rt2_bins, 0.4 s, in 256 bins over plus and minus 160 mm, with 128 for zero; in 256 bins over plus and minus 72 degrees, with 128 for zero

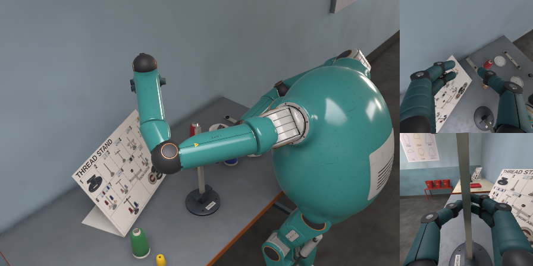R 291 305 226, 1 100 -1, 100 -1 0, 8, tips 0 -12 145, 12 12 146, -12 13 146. L 542 301 433, 57 -41 -71, -59 -81 0, 40, tips 0 29 145, 12 -28 147, -12 -27 146. Base. Camera -401 975 1088, 57 -55 -61, -73 -69 -5

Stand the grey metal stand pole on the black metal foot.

0 127 128 107 128 128 128 255 128 128 128 128 128 128 128 128 128 128 128 128 128 128 128 174 128 128 128 128 128 128 128 128 128 128 128 128
